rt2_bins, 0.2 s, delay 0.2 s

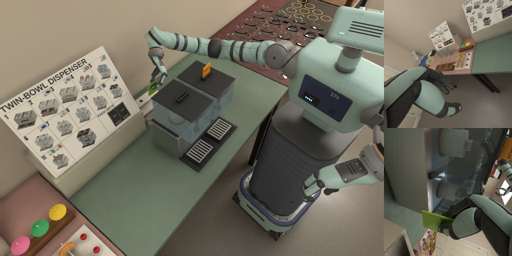R 507 -527 1032, 78 12 -62, -16 99 -1, 0, tips 13 32 104, 21 44 106, 6 45 105. L 603 198 1309, 1 0 -100, -86 50 -1, 26, tips 13 -20 105, 20 -58 105, 5 -59 105. Base. Camera 949 203 1807, -42 -46 -78, -75 67 1

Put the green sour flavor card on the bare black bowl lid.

0 127 147 159 127 129 129 255 128 128 128 128 128 128 128 128 128 128 128 128 128 128 128 172 128 128 128 128 128 128 128 128 128 128 128 128
